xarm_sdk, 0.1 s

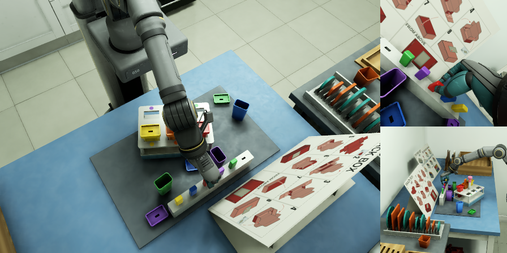R 660 -82 111, 0 0 -100, 100 1 0, 2, tips 13 28 104, 14 48 106, 6 37 56. Base. Camera 817 -258 785, -40 29 -87, 56 83 2
arm.set_servo_cartesian([659.6, -81.9, 111.1, -180.0, 0.2, 90.4])
arm.set_gripper_position(17)
arm.move_thumb(13.2, 28.2, 104.3)
arm.move_index(13.8, 47.9, 105.8)
arm.move_middle(5.6, 36.8, 55.6)
base.move(0.0, 0.0, 0.0)

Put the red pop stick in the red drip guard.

arm.set_servo_cartesian([659.8, -82.6, 123.6, -179.9, 0.2, 90.4])
arm.set_gripper_position(1)
arm.move_thumb(14.2, 38.4, 101.3)
arm.move_index(15.3, 37.6, 102.3)
arm.move_middle(5.6, 36.8, 53.6)
base.move(-0.1, 0.0, 0.0)
